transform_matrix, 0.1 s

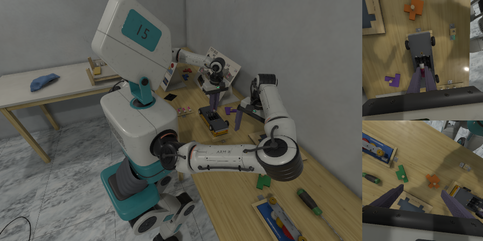R 400 -299 934, 0 0 -100, 0 100 0, 128. L 477 -7 882, -1 0 -100, -94 33 1, 13. Base. Camera -156 -571 1506, 44 62 -65, 79 -61 -5
right matrix: -1.000 0.000 0.000 0.400 0.000 1.000 -0.001 -0.299 0.000 -0.001 -1.000 0.934; gripper: 0.128
left matrix: -0.328 -0.944 -0.012 0.477 -0.945 0.328 0.003 -0.007 0.001 0.012 -1.000 0.882; gripper: 0.013
base: 0.000 0.000 0.000

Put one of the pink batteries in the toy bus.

right matrix: -1.000 0.000 0.000 0.399 0.000 1.000 0.000 -0.299 0.000 0.000 -1.000 0.934
left matrix: -0.328 -0.945 0.001 0.488 -0.945 0.328 -0.003 -0.023 0.002 -0.002 -1.000 0.868; gripper: 0.000
